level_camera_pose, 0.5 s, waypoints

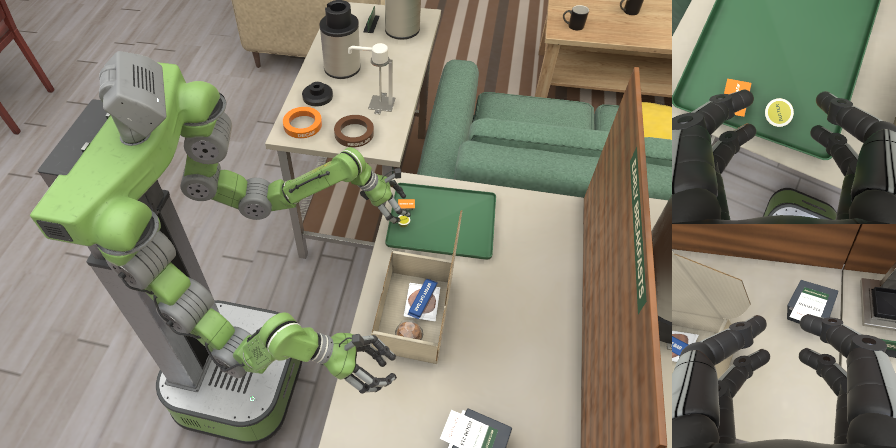R 23 1214 569, 81 58 -4, -4 0 -100, 30, tips 18 -23 147, 18 22 146, -18 22 146, -18 -23 146. L 96 1382 1170, 57 82 6, 11 0 -99, 56, tips 19 37 147, 18 -36 147, -18 -36 147, -18 36 147. Base. Camera 1477, -5 78 63, 100 7 0
R506804392581558496496500400030t500500500i500500500m500500500r500500500 L524845542557582506511500401056t500500500i500500500m500500500r500500500 B500500500

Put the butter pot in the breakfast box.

L528855543557582507511501401056i500499500m500499500r500501500
